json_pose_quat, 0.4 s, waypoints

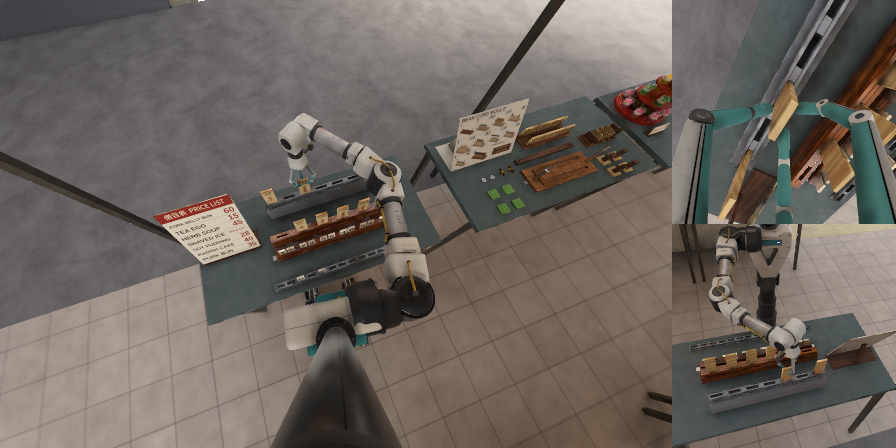R 627 26 234, 0 0 -100, -99 -14 0, 31, tips 0 -22 201, 19 11 200, -19 11 200. Base. Camera 34 -16 1159, 35 -7 -93, -20 -98 0
{"arm": {"position": [0.627, 0.026, 0.234], "rotation": [0.002, -0.754, 0.656, 0.001], "gripper": 0.031, "thumb": [0.000, -0.022, 0.201], "index": [0.019, 0.011, 0.200], "middle": [-0.019, 0.011, 0.200]}, "base": [0.000, 0.000, 0.000]}

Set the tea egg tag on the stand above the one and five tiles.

{"arm": {"position": [0.628, 0.026, 0.233], "rotation": [-0.001, -0.752, 0.659, 0.001], "gripper": 0.019, "thumb": [0.000, -0.016, 0.200], "index": [0.013, 0.008, 0.199], "middle": [-0.014, 0.008, 0.199]}}
